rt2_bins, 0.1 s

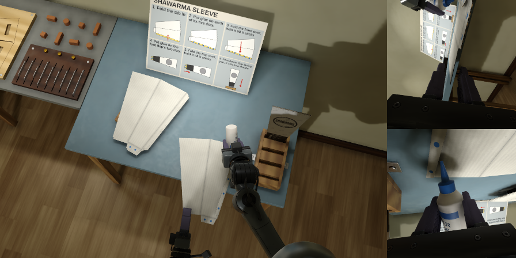R 620 -46 844, 71 6 -70, -8 100 0, 39. L 394 119 782, 99 -17 0, 0 0 -100, 26. Base. Camera 214 98 2091, 35 -1 -94, -3 -100 0

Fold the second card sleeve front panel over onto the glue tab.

0 135 125 127 128 128 126 252 128 128 128 128 128 128 185 128 128 128
